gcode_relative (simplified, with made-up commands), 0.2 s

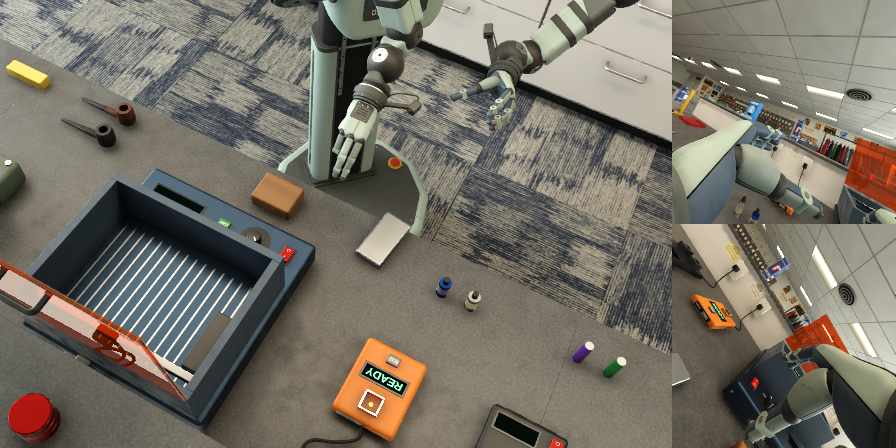R 469 -210 179, 32 -40 -86, 70 -51 50, 81, tips 13 -11 103, 20 89 104, 5 90 105, -9 34 55. L 470 26 276, 29 -96 -3, -89 -26 -37, 81, tips 13 10 103, 18 -89 104, 3 -89 105, -11 -90 102. Camera 1198 -506 1217, -50 19 -85, 29 96 5

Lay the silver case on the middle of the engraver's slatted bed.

T1 G91 G1 X5.4 Y19.0 Z-4.4 A-2.3 B3.3 C6.9 S80.6
T2 G91 G1 X-0.3 Y0.3 Z0.1
